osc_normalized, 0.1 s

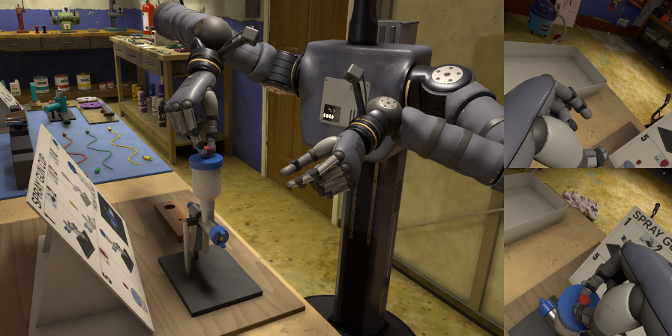R 578 -22 1066, 2 31 -95, 100 3 3, 1, tips 17 34 124, 16 56 126, 6 45 63, -10 43 56, -22 42 51. L 549 141 1044, 64 -64 -42, -71 -71 0, 23, tips 16 -20 125, 15 -74 126, 6 -43 74, -10 -40 66, -22 -39 59. Base. Camera 1115 513 1311, -73 -59 -35, -63 78 1

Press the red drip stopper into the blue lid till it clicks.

[0.000, 0.000, 0.000, 0.000, 0.000, 0.000, 1.00, -0.002, 0.010, -0.004, 0.004, -0.016, -0.013, 0.000, 0.000, 0.000, 0.000, 0.000, 0.000, 0.000, 0.000, 0.000, 0.000, 0.000, 0.000, 0.000, 0.000, 0.000, 0.52, 0.000, 0.000, 0.000, 0.000, 0.000, 0.000, 0.000, 0.000, 0.000, 0.000, 0.000, 0.000, 0.000, 0.000, 0.000, 0.000, 0.000, 0.000]
